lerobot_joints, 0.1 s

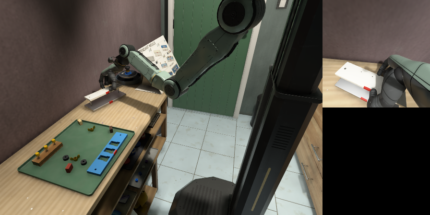R joints 19 31 84 18 -84 10, 740 -110 68, 0 39 -92, 95 -29 -12, 30, tips 22 22 133, 21 89 134, 8 54 76, -13 51 68. Torso joints 612. Base. Camera 65 713 585, 32 -78 -54, -93 -37 -2
{"j1.pos": 18.5, "j2.pos": 30.7, "j3.pos": 84.4, "j4.pos": 18.0, "j5.pos": -83.7, "j6.pos": 10.2, "grip.pos": 26, "thumb_x.pos": 21.6, "thumb_y.pos": 22.3, "thumb_z.pos": 133.1, "index_x.pos": 21.4, "index_y.pos": 88.8, "index_z.pos": 134.0, "middle_x.pos": 8.1, "middle_y.pos": 54.0, "middle_z.pos": 76.2, "ring_x.pos": -13.4, "ring_y.pos": 51.3, "ring_z.pos": 67.8, "t1.pos": 612.4, "forward.pos": 0.0, "left.pos": 0.0, "turn_left.pos": 0.0}

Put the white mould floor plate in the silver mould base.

{"j1.pos": 18.4, "j2.pos": 30.5, "j3.pos": 84.1, "j4.pos": 17.9, "j5.pos": -83.1, "j6.pos": 10.1, "grip.pos": 13, "thumb_x.pos": 22.7, "thumb_y.pos": 42.3, "thumb_z.pos": 126.1, "index_x.pos": 23.4, "index_y.pos": 72.8, "index_z.pos": 130.0, "middle_x.pos": 8.1, "middle_y.pos": 54.0, "middle_z.pos": 76.1, "ring_x.pos": -13.4, "ring_y.pos": 51.3, "ring_z.pos": 67.7, "t1.pos": 612.4, "forward.pos": 0.0, "left.pos": 0.0, "turn_left.pos": 0.0}
